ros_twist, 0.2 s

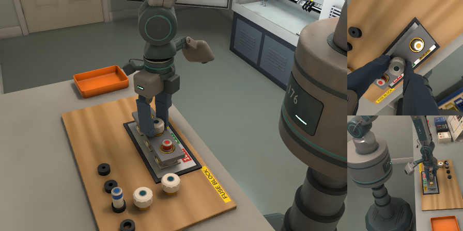R 479 -57 77, -1 0 -100, -75 -66 1, 37. Camera 569 567 566, -15 -79 -60, -98 19 0

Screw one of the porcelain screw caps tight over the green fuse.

twist: {linear: {x: -0.013, y: 0.022, z: 0.000}, angular: {x: 0.00, y: 0.00, z: -1.30}}
gripper: {position: 0.026}
